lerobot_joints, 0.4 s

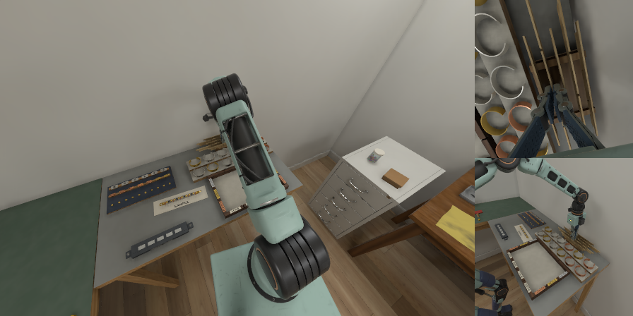R joints -10 57 -18 66 19 56 69, 679 11 60, 6 1 -100, 98 20 6, 2. Torso joints 399. Camera -5 114 683, 64 -17 -75, -26 -96 0
{"j1.pos": -10.2, "j2.pos": 57.4, "j3.pos": -17.8, "j4.pos": 65.8, "j5.pos": 18.6, "j6.pos": 56.0, "j7.pos": 69.3, "grip.pos": 1, "t1.pos": 399.0}

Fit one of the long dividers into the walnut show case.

{"j1.pos": -11.1, "j2.pos": 50.4, "j3.pos": -18.3, "j4.pos": 74.5, "j5.pos": 17.9, "j6.pos": 54.6, "j7.pos": 68.0, "grip.pos": 0, "t1.pos": 399.0}
